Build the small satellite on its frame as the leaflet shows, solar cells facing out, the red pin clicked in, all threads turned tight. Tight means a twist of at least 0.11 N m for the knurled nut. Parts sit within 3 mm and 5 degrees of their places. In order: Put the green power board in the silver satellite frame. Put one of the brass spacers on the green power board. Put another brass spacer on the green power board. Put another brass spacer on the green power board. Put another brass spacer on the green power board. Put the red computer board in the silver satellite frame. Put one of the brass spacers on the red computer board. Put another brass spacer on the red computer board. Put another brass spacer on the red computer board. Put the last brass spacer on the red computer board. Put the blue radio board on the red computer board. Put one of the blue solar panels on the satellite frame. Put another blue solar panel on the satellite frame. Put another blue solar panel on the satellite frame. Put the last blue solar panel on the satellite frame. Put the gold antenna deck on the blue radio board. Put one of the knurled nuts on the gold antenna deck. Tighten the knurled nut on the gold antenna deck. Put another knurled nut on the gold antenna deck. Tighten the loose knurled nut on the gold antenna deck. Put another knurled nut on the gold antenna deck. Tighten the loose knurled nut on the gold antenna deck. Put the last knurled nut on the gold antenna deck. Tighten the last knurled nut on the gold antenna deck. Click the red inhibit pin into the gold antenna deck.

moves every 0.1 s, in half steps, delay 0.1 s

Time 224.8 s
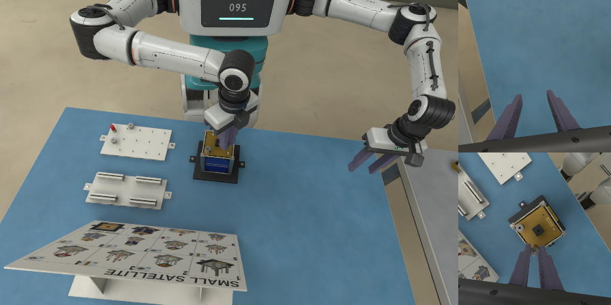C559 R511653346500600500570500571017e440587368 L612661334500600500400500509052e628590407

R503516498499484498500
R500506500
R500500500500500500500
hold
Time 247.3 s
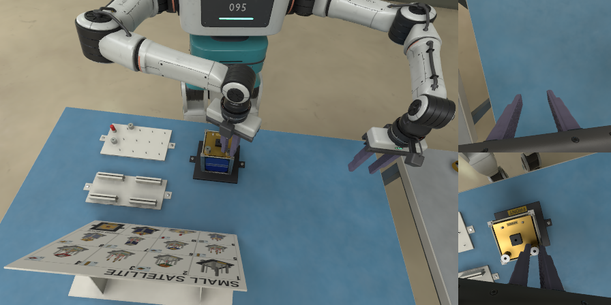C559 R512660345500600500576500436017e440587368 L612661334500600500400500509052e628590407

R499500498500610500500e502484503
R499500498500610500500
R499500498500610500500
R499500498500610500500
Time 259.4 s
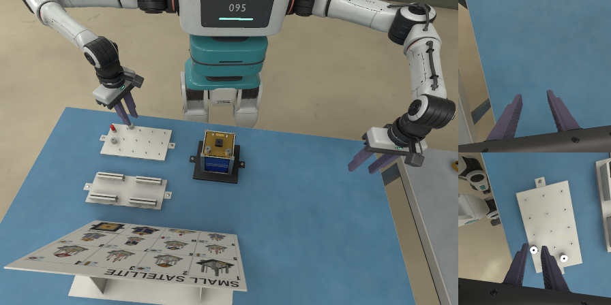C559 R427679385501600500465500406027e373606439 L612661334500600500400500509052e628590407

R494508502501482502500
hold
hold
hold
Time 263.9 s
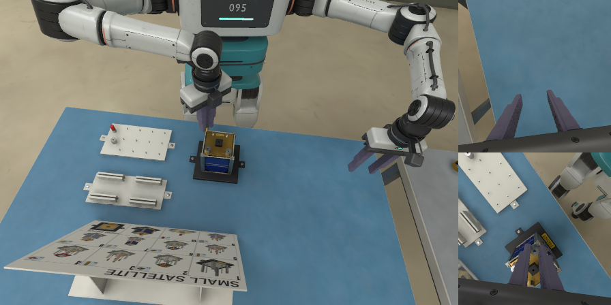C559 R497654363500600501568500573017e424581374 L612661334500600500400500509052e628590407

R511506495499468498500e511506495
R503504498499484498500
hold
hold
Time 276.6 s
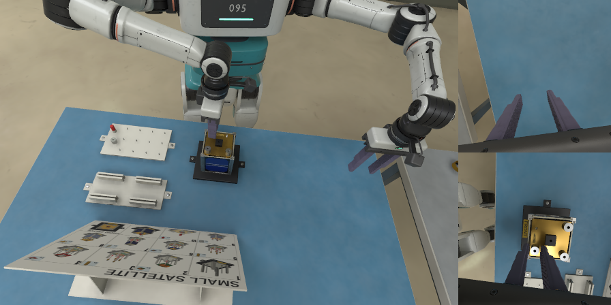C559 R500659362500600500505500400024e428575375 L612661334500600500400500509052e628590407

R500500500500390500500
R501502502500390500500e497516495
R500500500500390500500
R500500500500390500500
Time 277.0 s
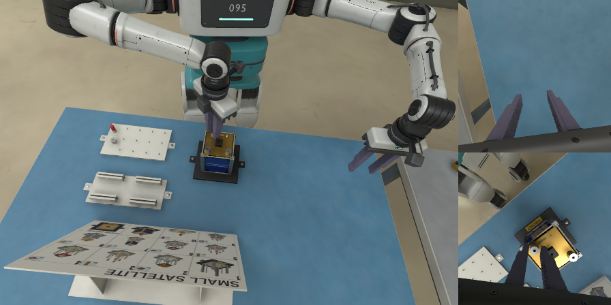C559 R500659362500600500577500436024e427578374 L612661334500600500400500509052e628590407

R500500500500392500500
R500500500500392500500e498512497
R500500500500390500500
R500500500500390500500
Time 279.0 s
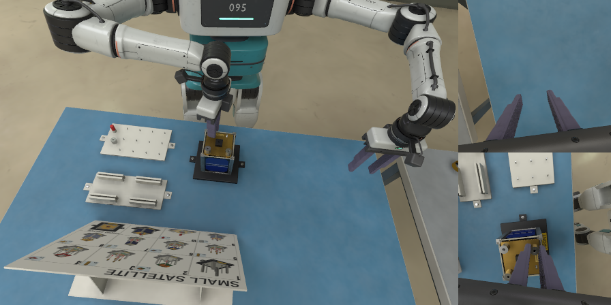C559 R500659362500600500533500594017e425586372 L612661334500600500400500509052e628590407

R500500500500592500500
R500500500500608500500
R500500500500608500500e505480504
R500500500500610500500
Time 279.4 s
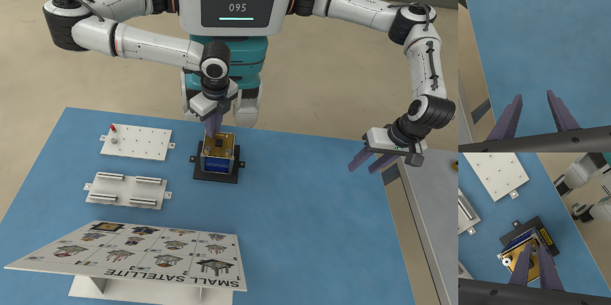C559 R500659362500600500583500556017e426583373 L612661334500600500400500509052e628590407

R500500500501610502500
R500500500501610502500
R500500500500610500500
R500500500498610501500e503480505
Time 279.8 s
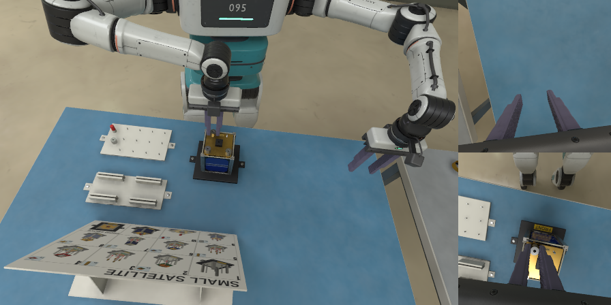C559 R500659362500600500597500477017e426581373 L612661334500600500400500509052e628590407

R500500500500608500500
R500500500500608500500
R500500500500610500500e506480506
R500500500500610500500
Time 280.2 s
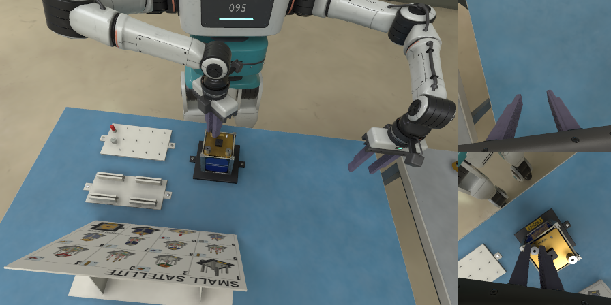C559 R500659362500600500550500413017e427576375 L612661334500600500400500509052e628590407

R500500500500610500500
R500500500500610500500e506478506
R500500500500610500500
R500500500500610500500
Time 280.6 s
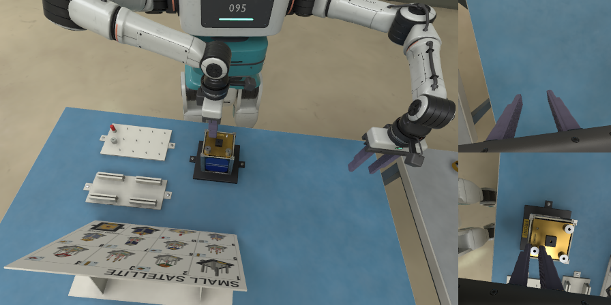C559 R500659362500600500470500405017e428572376 L612661334500600500400500509052e628590407

R500500500500610500500e508478509
R500500500500608500500
R500498500500608500500
R500498500500610500500e513474509
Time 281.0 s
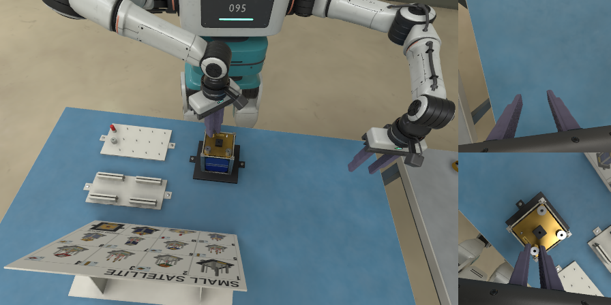C559 R500659362500600500410500457017e430568378 L612661334500600500400500509052e628590407

R500498500500610500500
R500498500500610500500
R500498500500610500500e516470514
R500498500500610500500
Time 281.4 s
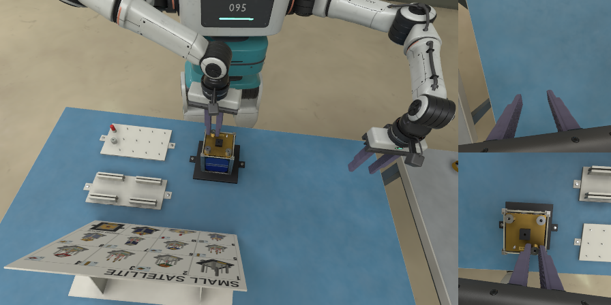C559 R500659362500600500407500538017e433562380 L612661334500600500400500509052e628590407

R500498500500608500500
R500498500500608500500
R500498500500594500510
R500498500500518500506
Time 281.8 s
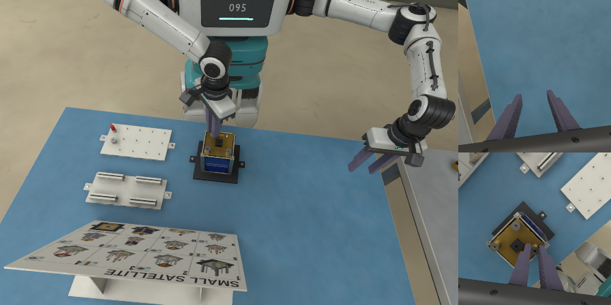C559 R500659362500600500463500593017e437556383 L612661334500600500400500509052e628590407

R500498500500436500500e491514494
R498500501500398500500
R500502500500392500500
R500500500500390500500
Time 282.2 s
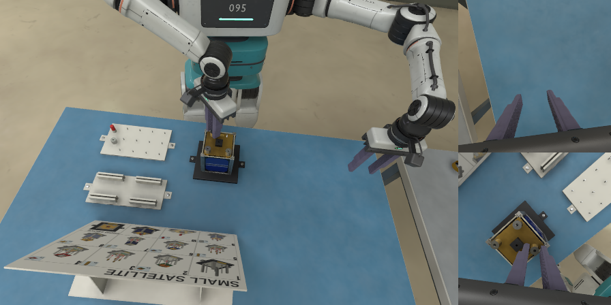C559 R500659362500600500427500568023e434561381 L612661334500600500400500509052e628590407

R499500498500390500500
R499500498500390500500
R500500500500392500500e489520490
R500500500500392500500
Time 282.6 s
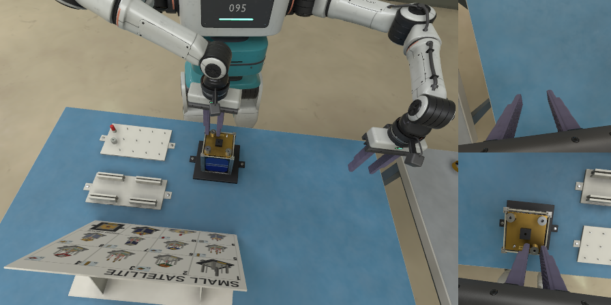C559 R500659362500600500400500492023e431567378 L612661334500600500400500509052e628590407

R500500500500390500500
R500502500500390500500
R500502500500390500500e491520494
R500500500500390500500
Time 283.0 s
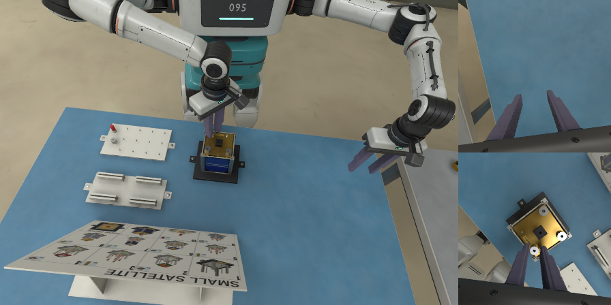C559 R500659362500600500438500422023e429572376 L612661334500600500400500509052e628590407

R500498500500392500500
R500500500500392500500e492518495
R500502500502390499500
R501500502502390499500
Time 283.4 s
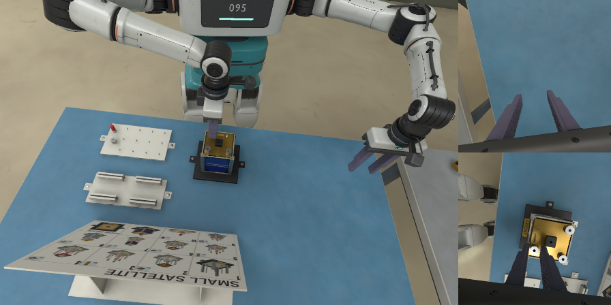C559 R500659362500600500515500401023e427576375 L612661334500600500400500509052e628590407

R500500500500392500500e495514496
R500500500500392500500
R500500500500390500500
R500500500500390500500e495516496
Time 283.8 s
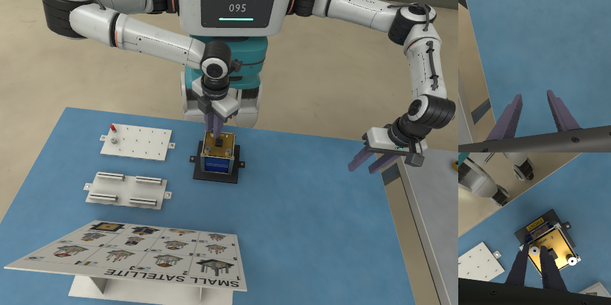C559 R500659362500600500582500443023e426580374 L612661334500600500400500509052e628590407

R500500500500390500500
R500500500500390500500e501510497
R500502500500392500500
R500500500500392500500
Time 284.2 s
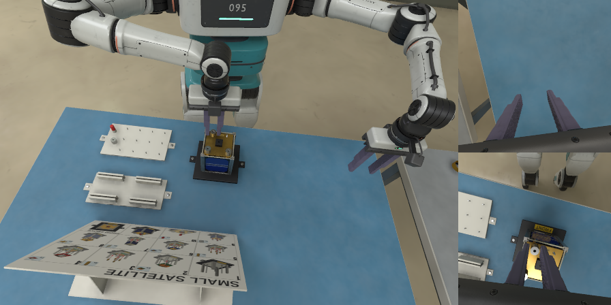C559 R500659362500600500597500522023e426583373 L612661334500600500400500509052e628590407

R500500500500390500500
R500500500500390500500e499508498
R500500500500398500500
R500500500500436500500
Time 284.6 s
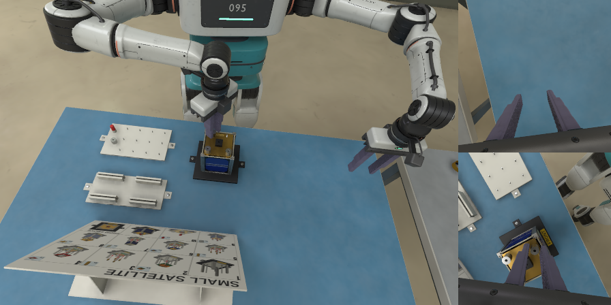C559 R500659362500600500551500586023e425586372 L612661334500600500400500509052e628590407

hold
R500500500500496500500
R500500500500500500477
hold
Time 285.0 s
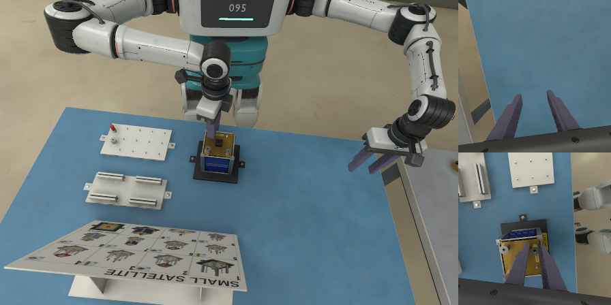C559 R500659362500600500533500594023e425586372 L612661334500600500400500509052e628590407

hold
hold
hold
hold
R500500500500546500500
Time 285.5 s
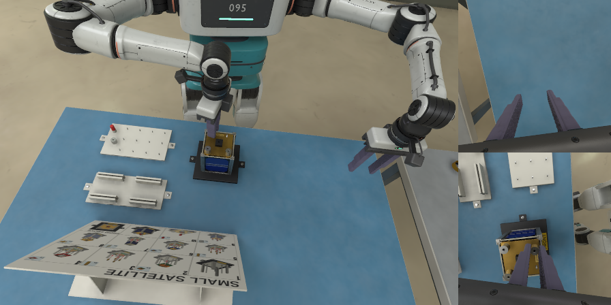C559 R500659362500600500534500594017e425586372 L612661334500600500400500509052e628590407

R500500500500592500500
R500500500500608500500e502482503
R500500500500608500500
R500500500500608500500
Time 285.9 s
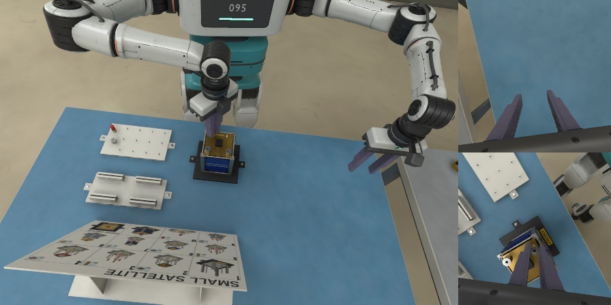C559 R500659362500600500583500555017e425583373 L612661334500600500400500509052e628590407

R500500500500610500500
R499500498500610500500e505482504
R499500498501610502500
R499500498501610502500
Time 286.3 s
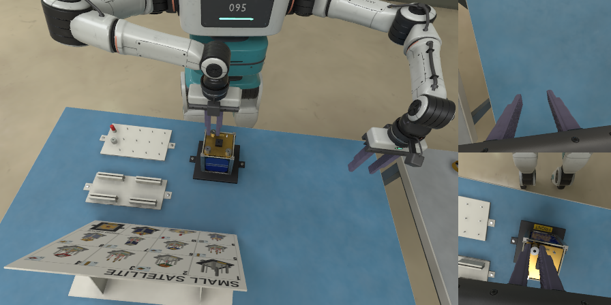C559 R500659362500600500597500477017e426580374 L612661334500600500400500509052e628590407

R499500498500610500500
R499500498498608501500e506478506
R499500498498608501500
R499500498500610500500
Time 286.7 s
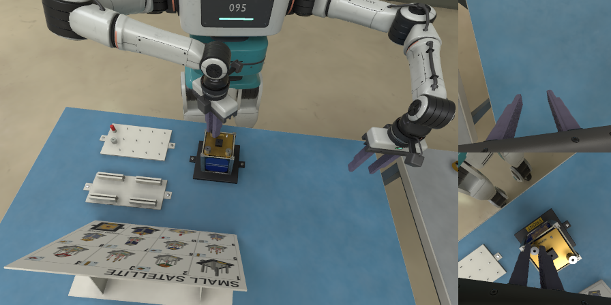C559 R500659362500600500550500413017e427577374 L612661334500600500400500509052e628590407

R499500498500610500500
R500500500500610500500e509476506
R500500500501610502500
R500500500501610502500
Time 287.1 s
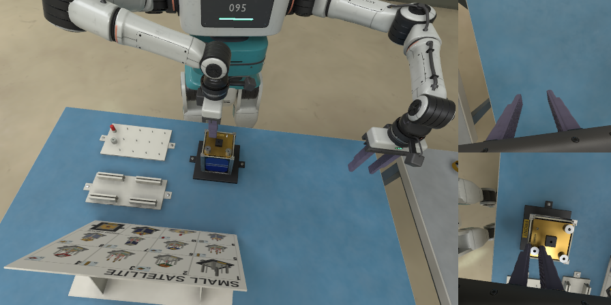C559 R500659362500600500470500405017e428573376 L612661334500600500400500509052e628590407

R500498500500610500500
R500498500500608500500e508476509
R500498500500608500500
R500498500500610500500
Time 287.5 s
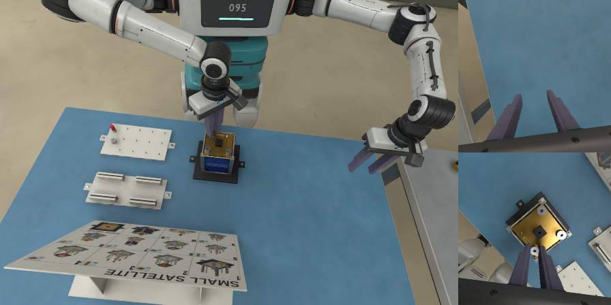C559 R500659362500600500410500457017e430568377 L612661334500600500400500509052e628590407

R500498500500610500500e514474510
R500498500500610500500
R500498500500608500500
R500498500501608502500e519468514
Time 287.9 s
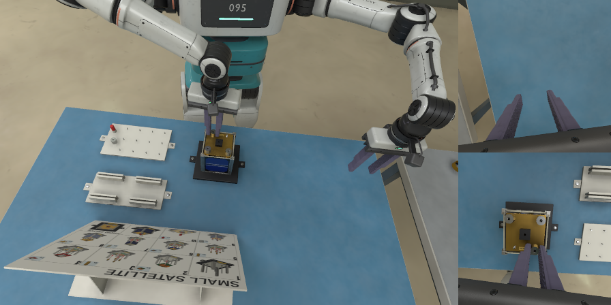C559 R500659362500600500407500538017e432563380 L612661334500600500400500509052e628590407

R500498500501610502500
R500498500499610503500
R500498500498594501510
R500498500500518500506
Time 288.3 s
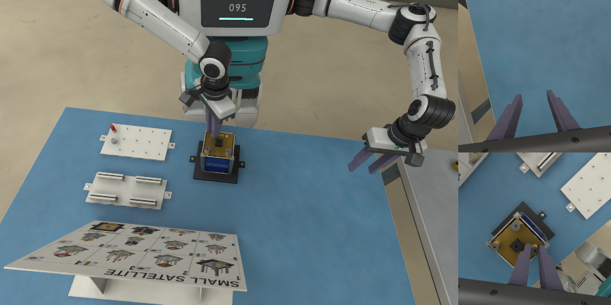C559 R500659362500600500463500593017e437556383 L612661334500600500400500509052e628590407

R500498500500436500500
R500500500500398500500
R500502500500390500500
R500500500500390500500
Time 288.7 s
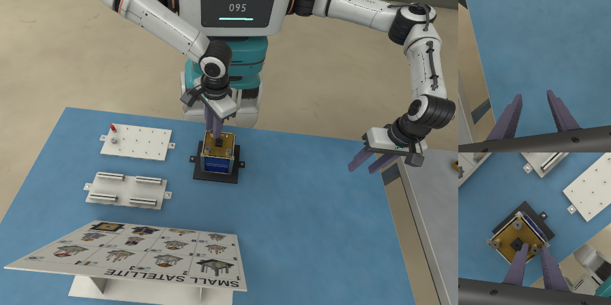C559 R500659362500600500427500568024e433562380 L612661334500600500400500509052e628590407

R500500500500390500500
R500500500500392500500e489522490
R500500500500392500500
R500500500500390500500
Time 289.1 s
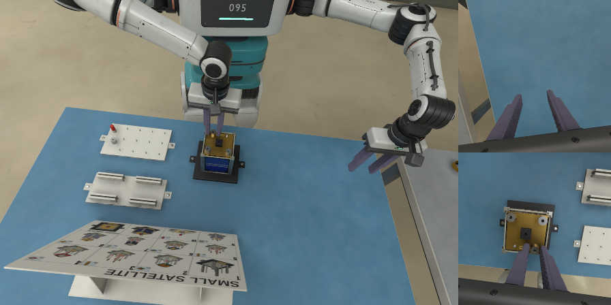C559 R500659362500600500400500493023e431567378 L612661334500600500400500509052e628590407

R500502500500390500500
R499500498499390498500e490520495
R500500500500390500500
R501500502500392500500
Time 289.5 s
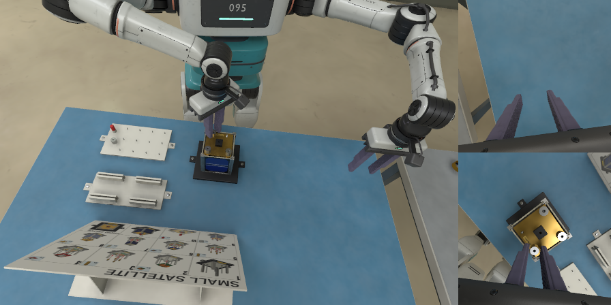C559 R500659362500600500438500422023e429572376 L612661334500600500400500509052e628590407

R500500500500392500500
R500500500500390500500e492516495
R498500501500390500500
R500500500500390500500
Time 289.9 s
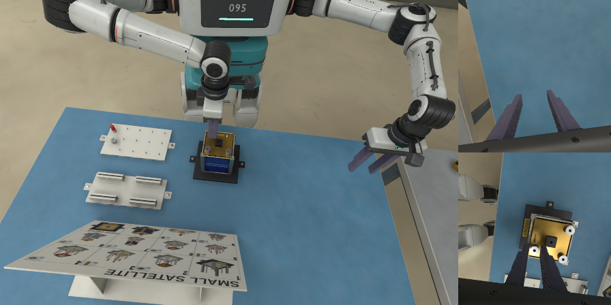C559 R500659362500600500515500401023e427576375 L612661334500600500400500509052e628590407

R500502500500390500500e495516496
R500500500500392500500
R500500500500392500500
R500500500501390502500
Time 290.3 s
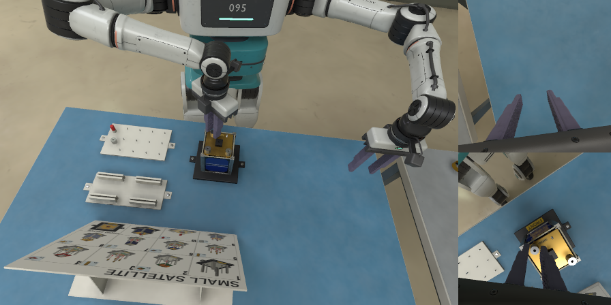C559 R500659362500600500583499444023e426580374 L612661334500600500400500509052e628590407

R500500500500390500500e501510497
R500500500500390500500
R500500500500390500500
R500500500500392500500
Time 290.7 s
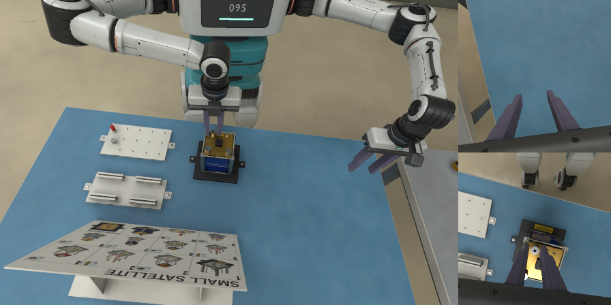C559 R500659362500600500597500523023e426584373 L612661334500600500400500509052e628590407

R500500500500392500500e501510497
R500500500500390500500
R500500500500398500500
R500500500500436500500
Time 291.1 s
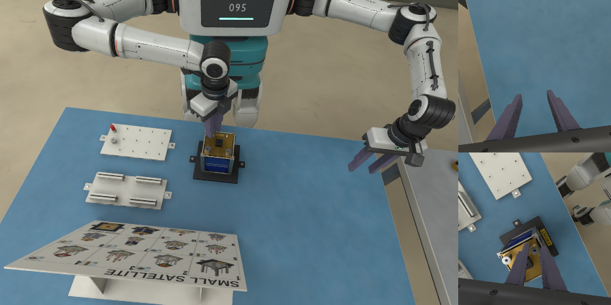C559 R500659362500600500550500586023e425586372 L612661334500600500400500509052e628590407

hold
hold
R500500500500500500477
hold
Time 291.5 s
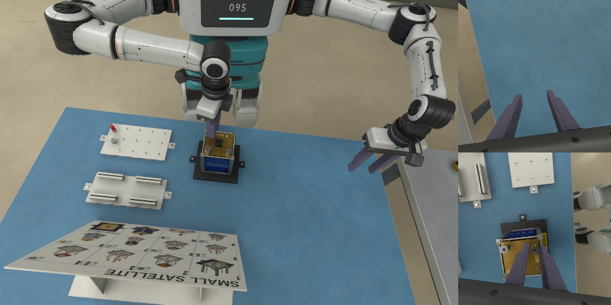C559 R500659362500600500533500594023e425587372 L612661334500600500400500509052e628590407

hold
hold
hold
hold
R500502500500546500500e499488503
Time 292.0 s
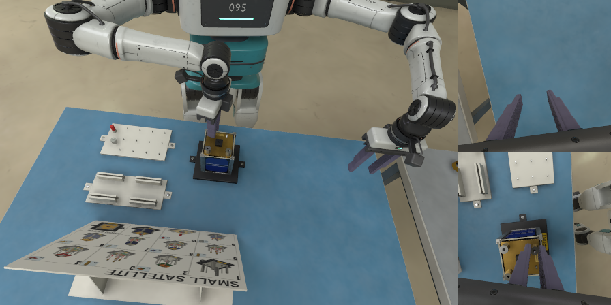C559 R500659362500600500533500594017e425587372 L612661334500600500400500509052e628590407

R500502500498592501500
R500500500498608501500
R500500500500608500500
R500500500500610500500e502484503
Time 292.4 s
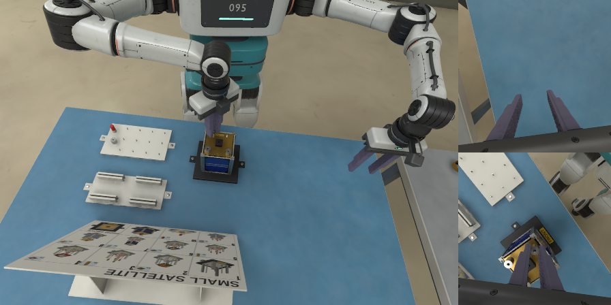C559 R500659362500600500588500547017e426584373 L612661334500600500400500509052e628590407

R500498500500610500500
R500498500500610500500
R500498500500608500500
R500498500500608500500e503480505
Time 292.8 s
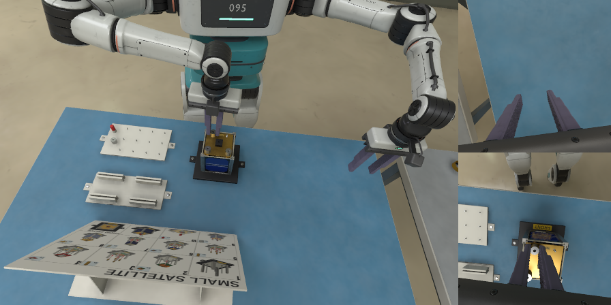C559 R500659362500600500595500467017e426581373 L612661334500600500400500509052e628590407

R500496500500610500500
R499496498500610500500
R500496500500610500500e503480505
R500496500500610500500
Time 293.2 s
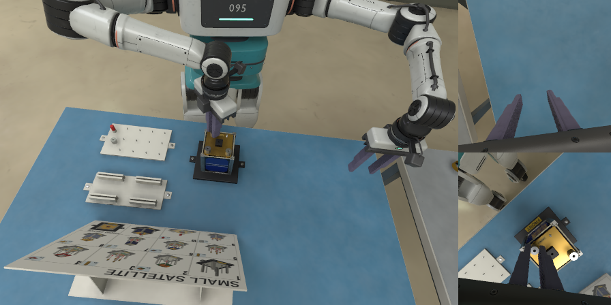C559 R500659362500600500540500408017e427577374 L612661334500600500400500509052e628590407

R500496500500610500500
R500496500500610500500e507478507
R500496500500610500500
R500496500500610500500
